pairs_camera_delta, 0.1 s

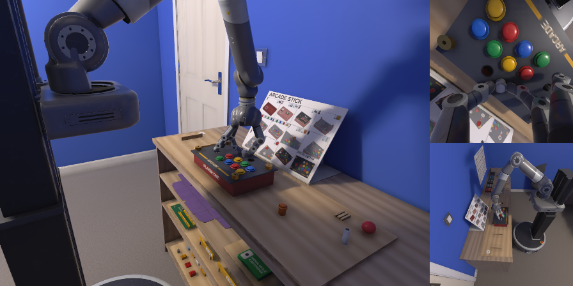R 115 26 986, -1 93 36, -95 -12 29, 22, tips 0 -26 175, 30 108 170, 0 20 177, -30 99 175. Base. Camera 477, 1 -93 -36

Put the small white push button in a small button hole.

position x=+0 y=+1 z=+0 rotation rx=+0.0 ry=+0.0 rz=-0.1 grip=-15 thumb thumb_x=+0 thumb_y=+5 thumb_z=-1 index index_x=+0 index_y=+1 index_z=+0 middle middle_x=+0 middle_y=-6 middle_z=-2 ring ring_x=+0 ring_y=+0 ring_z=+0
